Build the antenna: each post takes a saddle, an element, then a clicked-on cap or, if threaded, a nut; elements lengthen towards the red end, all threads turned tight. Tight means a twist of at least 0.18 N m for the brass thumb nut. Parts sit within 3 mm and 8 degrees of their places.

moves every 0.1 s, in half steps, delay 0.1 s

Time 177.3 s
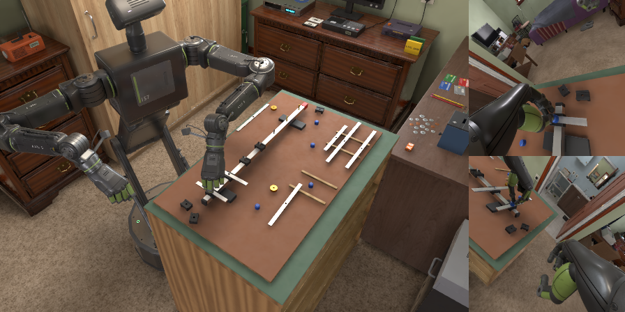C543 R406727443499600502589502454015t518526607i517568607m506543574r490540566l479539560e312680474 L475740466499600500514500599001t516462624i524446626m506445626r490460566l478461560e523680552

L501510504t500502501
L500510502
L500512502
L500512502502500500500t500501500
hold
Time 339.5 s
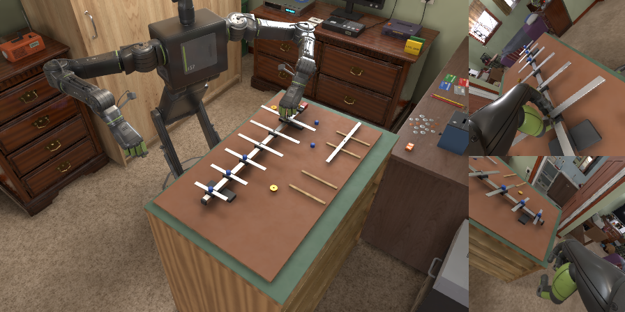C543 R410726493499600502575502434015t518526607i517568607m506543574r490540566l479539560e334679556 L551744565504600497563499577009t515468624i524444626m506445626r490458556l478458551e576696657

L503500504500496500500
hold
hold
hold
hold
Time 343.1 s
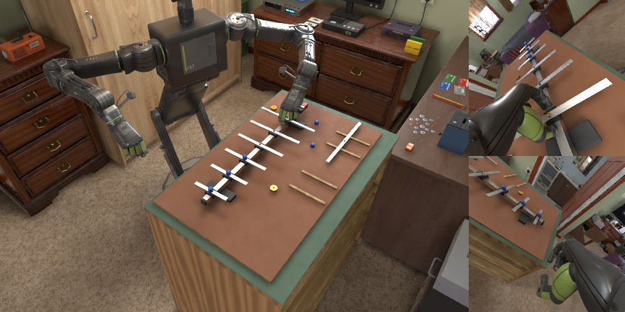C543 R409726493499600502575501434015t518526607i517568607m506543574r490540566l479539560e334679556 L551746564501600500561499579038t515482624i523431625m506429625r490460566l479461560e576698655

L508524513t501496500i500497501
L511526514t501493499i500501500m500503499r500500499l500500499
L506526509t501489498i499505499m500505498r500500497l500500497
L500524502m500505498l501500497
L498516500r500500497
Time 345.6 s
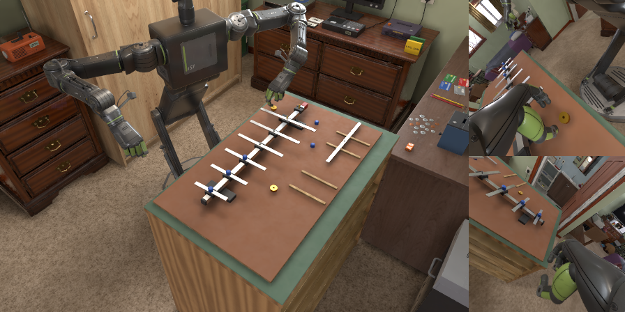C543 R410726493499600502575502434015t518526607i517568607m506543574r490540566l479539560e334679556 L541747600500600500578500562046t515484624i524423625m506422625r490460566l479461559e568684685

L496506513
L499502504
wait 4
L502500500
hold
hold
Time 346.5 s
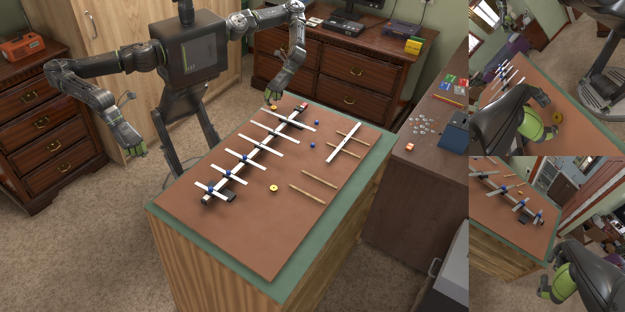C543 R410726493499600502575502434015t518526607i517568607m506543574r490540566l479539560e334679556 L540748602500600500579500561046t515484624i524423625m506422625r490460566l479461559e567683686

hold
L500512500t500494500i500505500m500505500
L500526500
L500532500t500494500i500505500m500505500
L500532500t500496500i500505500m500505500
L502524500t500496500i500505500m500505500
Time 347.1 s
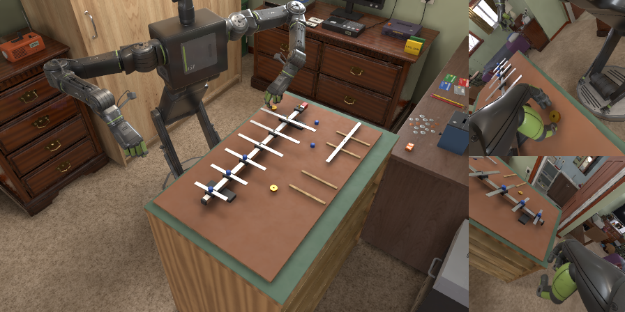C543 R410726493499600502575502434015t518526607i517568607m506543574r490540566l479539560e334679556 L540753602500600501579500561035t515477624i524428625m506428625r490460566l479461559e568685684

L500518502t500496500i500505500m500505500
L500510502t500496500i500505500m500505500
L500504500t500496500i500505500m500505500
Lt500496500i500505500m500505500
Lt500499500i500501500m500501500
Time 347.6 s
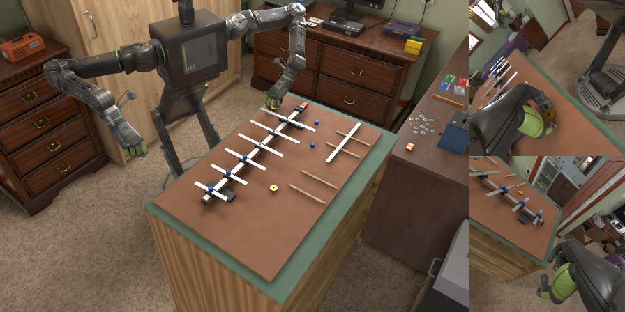C543 R410726493499600502575502434015t518526607i517568607m506543574r490540566l479539560e334679556 L540757602500600500579500561022t515473625i524436626m506436626r490460566l479461559e568686684

Lt500493498i499502499m500502499l500500499
Lt501488496i499505498m500504497r500500497l501500498
Lt501485496i499507498m500506497l501500497
L500496500m500507497r500500497
L500490500i499508498r500500497l501500497
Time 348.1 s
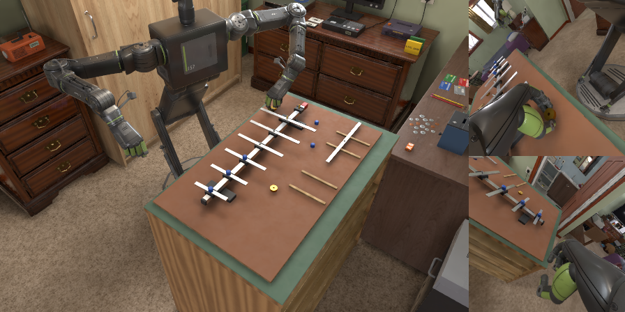C543 R410726493499600502575502434015t518526607i517568607m506543574r490540566l479539560e334679556 L541757602500600500579500561020t515471624i524436625m506436625r491460563l479461557e568686684

L502484498
L504474491500492500500r499500497l500500498
L506462479500482500500r499500497l500500498
L511454459500470500500
L516450442500456500500r500499498l500499498
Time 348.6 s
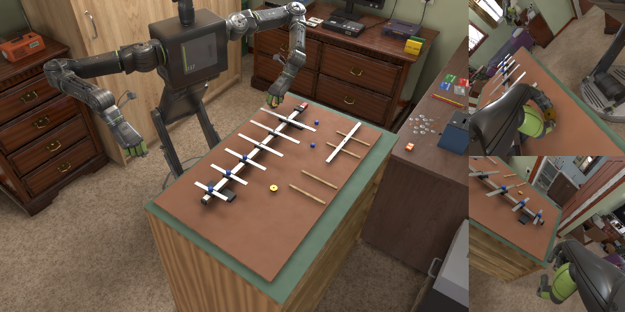C543 R410726493499600502575502434015t518526607i517568607m506543574r490540566l479539560e334679556 L542750598500600501573500569020t515471624i524436625m506436625r490460559l479461553e568685684

L520452433500448500500
L523454427498442500500e516510465
L523458425498440500500r500499499l500499499
L521460425500442500500
L520464431500444502500
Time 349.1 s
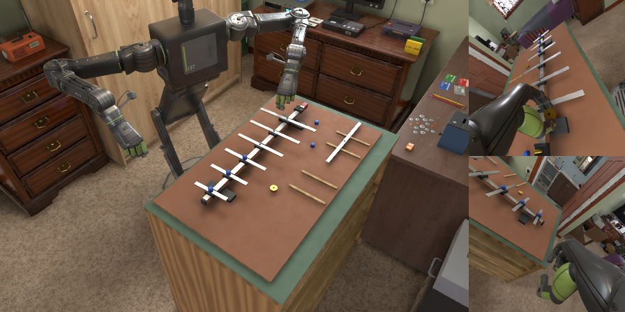C543 R410726493499600502575502434015t518526607i517568607m506543574r490540566l479539560e334679556 L548738579500600501530499596020t515471624i524436625m506436625r490459557l478460552e572688676

L517468438498450500500r500499499l500499499
L512478455500464500500
L507486474500478500500
L504492489500488500500
hold
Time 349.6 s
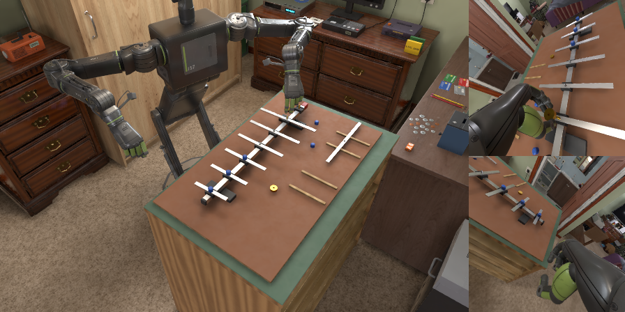C543 R410726493499600502575502434015t518526607i517568607m506543574r490540566l479539560e334679556 L551732566500600501495499600020t515471624i524436625m506436625r490458556l478458551e576692661

hold
hold
hold
L499500504
hold
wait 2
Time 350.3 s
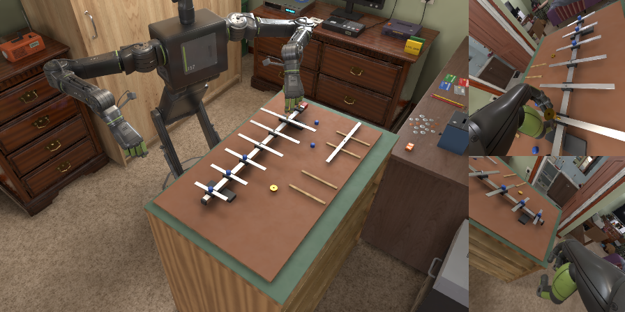C543 R410726493499600502575502434015t518526607i517568607m506543574r490540566l479539560e334679556 L551732566500600501495499600020t515471624i524436625m506436625r490458556l478458551e576692661

L500506502
L500514502
L500522502
L500528500
L500530500t502486496m499506498r499499500
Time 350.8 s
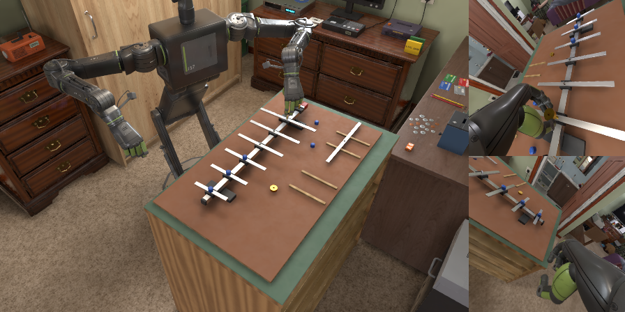C543 R410726493499600502575502434015t518526607i517568607m506543574r490540566l479539560e334679556 L551737566500600501495499600020t515471624i524436625m506436625r490458556l478458551e575694661

L500526502
L500518502
L500512502
hold
hold
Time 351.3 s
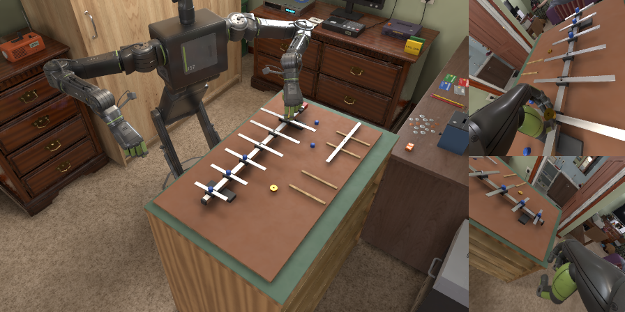C543 R410726493499600502575502434015t518526607i517568607m506543574r490540566l479539560e334679556 L551742566500600501495499600020t516471624i524436625m505436625r490457556l478458551e575695662

L498500502500536500500e503484504
L499500504500570498500
L501500504500582500500t502488497
L500500502500584500500
L500500502500588500500
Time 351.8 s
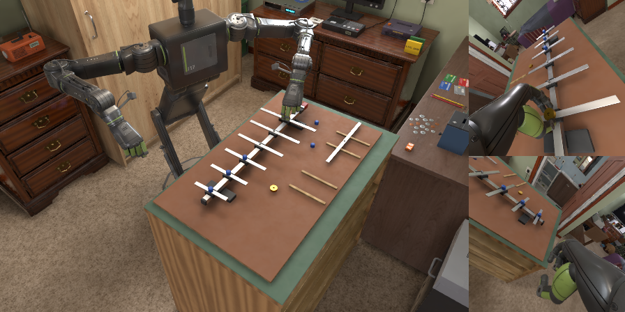C543 R410726493499600502575502434015t518526607i517568607m506543574r490540566l479539560e334680556 L552742566500600501550499587019t517471624i524437625m505436625r490457556l478458551e576694659

L501500504500594500500
L500500502500604498500t499488497m501505499
L500500502500608498500
L500500502500608500500e493502404
L500500502502608498500
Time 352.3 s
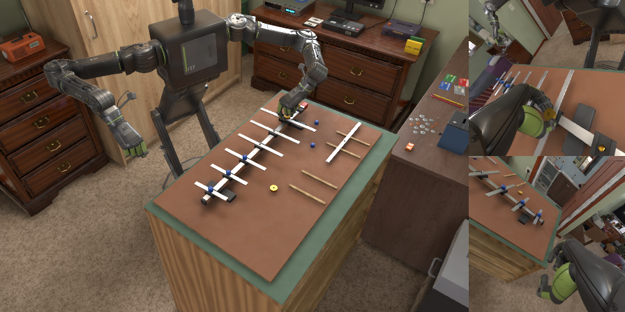C543 R410726493499600502575502434015t518526607i517568607m506543574r490540566l479539560e334680556 L552742566500600500600500508020t516471624i524437625m506436626r490457556l478458551e576698637

L500500502502602498500e483492410
L502500502500566500500
hold
hold
L503500504500500498500
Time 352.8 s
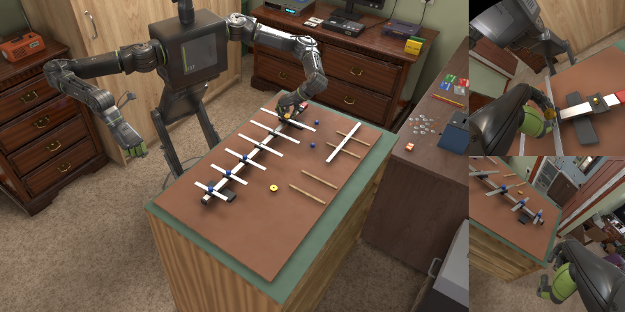C543 R410726492499600502575502434015t518526607i517568607m506543574r490540566l479539560e334679556 L552742566500600500591500459020t516471624i524436625m506436626r490457556l478458551e573697625

Lt500491497i498506498m500504498
L500500502500494498500t500496499i499502499m500502499
L500500502500484498500t500501500i500499500m500499500
L501500504500454500500t500503500i500497500m500497500
L501500504498420500500t500505500i500495500m500495500e515502570
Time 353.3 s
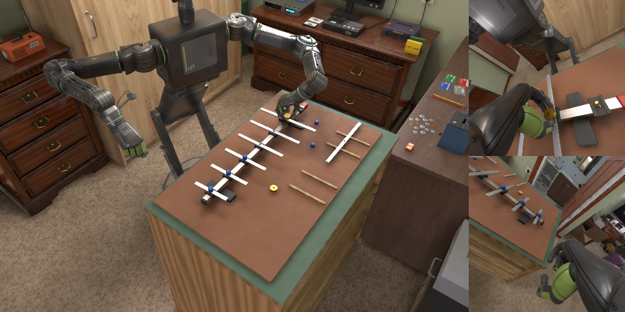C543 R410726492499600502575502434015t518526607i517568607m506543574r490540566l479539560e334679556 L552742566501600500597499475024t516473624i524434625m506434626r490457556l478458551e574697629

L501500504498402500500t500506500i500495500m500494500r500500503l500501501
L501496504498398502500t500503500m500496500r500501504l501502505
L499496504498398502500m500499500r501503505l501501504e507484592
L499498504498400500500r500502505l501501506
L498498502498404500500r500500503
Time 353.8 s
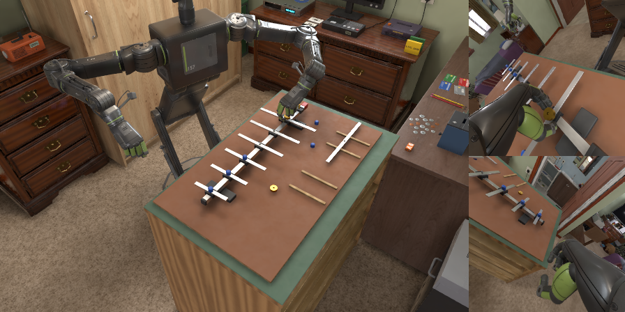C543 R410726493499600502575502434015t518526607i517568607m506543574r490540566l479539560e334680556 L552742566501600501576498564033t515477624i524429625m506429625r490460562l479460555e577694653

L498498502498410500500i499500500r500499503l500501504
L498498502498414500500r500500502l500500502
L498498502498416502500
L498498500498418502500r500501501
L498498500500416500500
